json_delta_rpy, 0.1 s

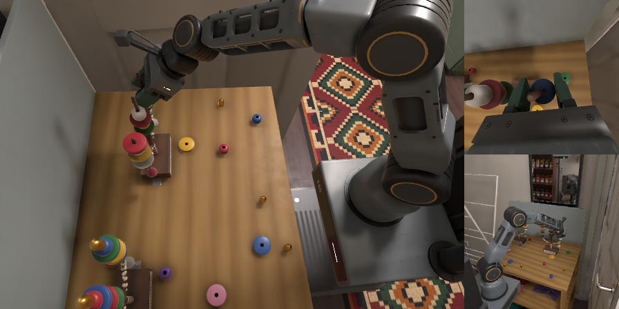R 611 -238 186, 70 6 -71, 8 -100 0, 42. Base. Camera 478 187 716, -9 -43 -90, -99 9 6

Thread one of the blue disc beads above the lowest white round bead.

{"arm": {"position": {"x": -0.1, "y": 0.0, "z": -0.7}, "grip": 0.56}}
